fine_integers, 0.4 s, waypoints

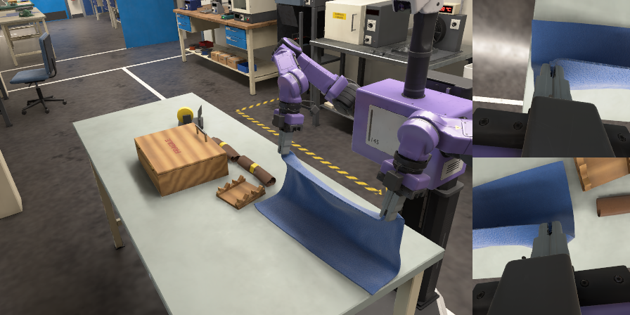R 447 -148 1074, 23 7 -97, -1 -100 -7, 4. L 449 258 1073, 23 -7 -97, -1 -100 7, 5. Base. Camera 1082 708 1644, -42 -77 -48, -86 51 -8
44748,-14843,107380,-30503,230,-3627,420,44861,25839,107312,30499,41,3600,453,0,0,0

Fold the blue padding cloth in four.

39966,-14850,102655,-30669,65,-2150,0,40134,25838,102585,30624,84,2095,0,-1,-1,-4
